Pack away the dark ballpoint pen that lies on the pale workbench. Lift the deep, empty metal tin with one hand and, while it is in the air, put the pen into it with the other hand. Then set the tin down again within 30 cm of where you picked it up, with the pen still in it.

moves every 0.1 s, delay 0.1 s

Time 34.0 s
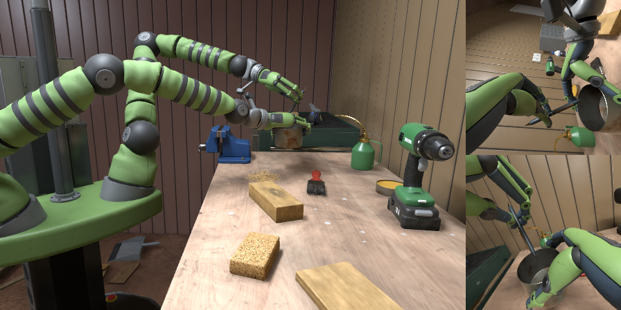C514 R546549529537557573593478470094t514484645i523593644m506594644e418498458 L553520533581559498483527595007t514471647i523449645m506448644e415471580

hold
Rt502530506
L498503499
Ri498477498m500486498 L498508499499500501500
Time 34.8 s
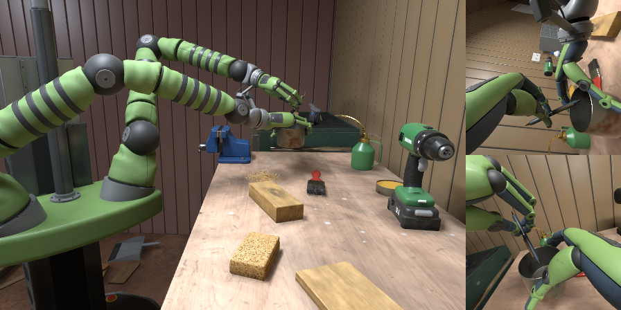C514 R547549529537557573593478470102t516482642i523599644m506599644e418498458 L552526532580560496482530594007t514471647i523449645m506448644e416473583

L496527497495502504500
Ri498477498m500486498 L496525498495502504500
L496522499495502503500
Rt501526502i499481498m500490498 L497520499495502503500
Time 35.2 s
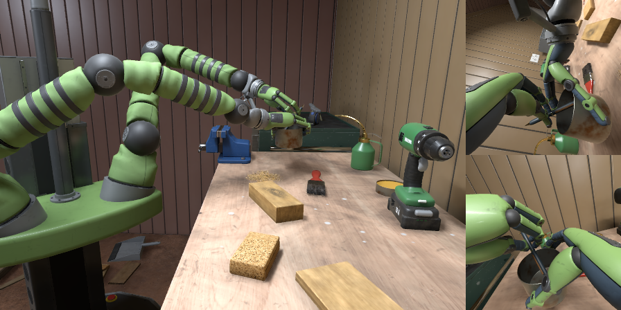C514 R547549529537557573593478470094t515484645i523593644m506593644e418499458 L551535531577563491483534592007t514471647i523449645m506448644e419478589

L497516500496502502500
L498513499497502502500
L498508500
Rt501521501i498477498m501486498
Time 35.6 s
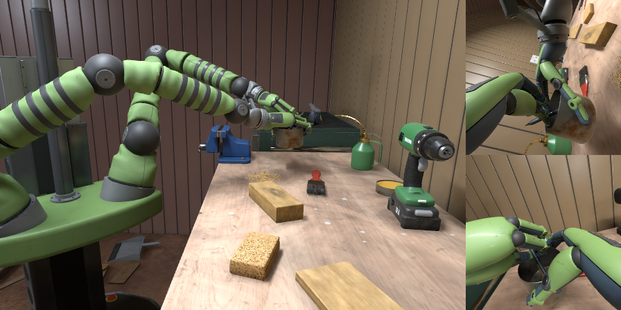C514 R547549529537557573593478470087t515491646i523592644m506593643e418499458 L550540531575565487484538591007t514471647i523449645m506448644e421482592

hold
Rt502526502i498481499m500489499
L499499499
hold
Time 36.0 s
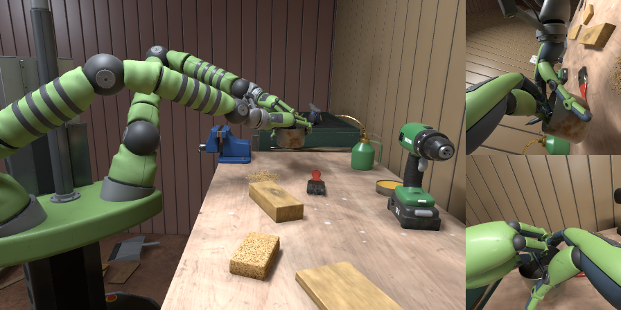C514 R547549529537557573593478470102t515482642i523599644m506599644e418499458 L550541531575565486484538591007t514471647i523449645m506448644e421483593

Rt501528504i498473498 Lt500497500i500502499m500502499
Lt501500500i500500501m500501500
Lt500501500i500499500m500499500
Rt501527502i499481498m501490499 Lt500502500i500498500m500498500
